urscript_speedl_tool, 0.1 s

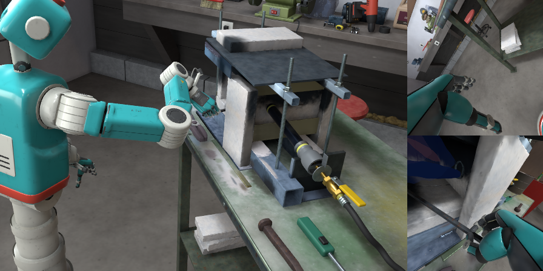R 57 546 1120, 40 83 38, 70 0 -71, 0, tips 12 23 73, 12 34 74, 4 29 41, -7 28 37, -14 28 33. L -321 765 1081, 0 100 0, -44 0 -90, 63, tips 10 8 81, 14 -69 82, 3 -70 83, -8 -70 80, -19 -69 68. Camera 1516, 2 48 88, 100 -5 0

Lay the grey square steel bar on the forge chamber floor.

speedl(in_tool([0.059, -0.023, 0.078, -0.39, 0.01, 0.57]), a=5) # right
rq_move(255) # right
set_thumb([0.000, 0.000, 0.000]) # right
set_index([0.000, 0.000, 0.000]) # right
set_middle([0.000, 0.000, 0.000]) # right
set_ring([0.000, 0.000, 0.000]) # right
set_little([0.000, 0.000, 0.000]) # right
speedl(in_tool([0.000, 0.000, 0.000, 0.00, 0.00, 0.00]), a=5) # left
rq_move(0) # left
set_thumb([0.000, 0.000, 0.000]) # left
set_index([0.000, 0.000, 0.000]) # left
set_middle([0.000, 0.000, 0.000]) # left
set_ring([0.000, 0.000, 0.000]) # left
set_little([0.000, 0.000, 0.000]) # left
